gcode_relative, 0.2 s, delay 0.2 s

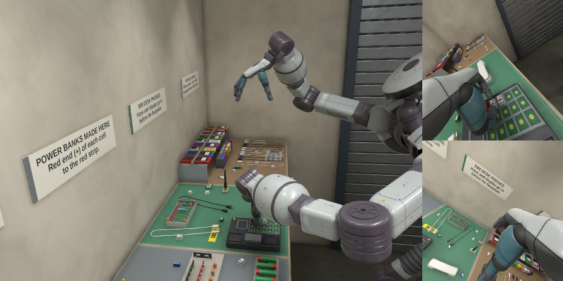R 722 -151 485, 0 0 -100, 100 0 0, 119, tips 21 -14 152, 30 130 154, 6 130 155. L 685 132 35, 0 0 -100, -3 100 0, 9, tips 24 -37 133, 26 -79 136, 9 -53 87. Base. Camera 599 1330 773, 20 -93 -31, -98 -20 -4

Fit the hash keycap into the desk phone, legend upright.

T2 G91 G1 X-0.1 Y-2.2 Z11.4 A0.0 B0.0 C0.0 S8.5
